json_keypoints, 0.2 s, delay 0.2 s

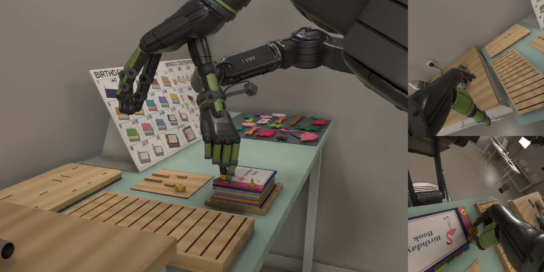R 459 -87 47, 0 0 -100, -54 84 0, 10, tips 16 29 124, 16 62 125, 7 45 63, -10 43 56, -22 42 51. L 456 239 240, 0 0 -100, -100 0 0, 96, tips 15 12 123, 21 -106 124, 4 -106 125, -13 -107 122, -28 -104 102. Base. Camera 261 763 331, 27 -93 -23, -96 -29 2
{"right": {"points": [459.8, -86.8, 166.6, 467.6, -99.5, 46.5, 451.3, -74.3, 46.6], "thumb": [16.0, 29.0, 124.2], "index": [16.0, 62.4, 125.4], "middle": [6.7, 45.4, 62.5], "ring": [-10.0, 43.2, 56.4], "little": [-22.1, 42.1, 51.4]}, "left": {"points": [456.7, 239.1, 360.1, 398.5, 239.1, 240.2, 514.5, 239.1, 239.9], "thumb": [15.1, 12.0, 123.1], "index": [21.1, -105.6, 124.2], "middle": [4.0, -106.2, 125.3], "ring": [-12.5, -106.9, 121.5], "little": [-28.1, -104.4, 102.2]}, "base": [0.0, 0.0, 0.000]}

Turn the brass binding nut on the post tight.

{"right": {"points": [458.6, -87.1, 166.8, 469.1, -99.2, 46.8, 449.4, -74.4, 46.8], "thumb": [15.5, 26.8, 124.3], "index": [15.9, 64.7, 125.6], "middle": [6.7, 45.5, 62.5], "ring": [-10.0, 43.4, 56.1], "little": [-21.5, 41.4, 52.3]}, "left": {"points": [456.8, 239.3, 360.1, 398.6, 239.3, 240.2, 514.6, 239.3, 240.0]}, "base": [-0.1, 0.2, 0.000]}
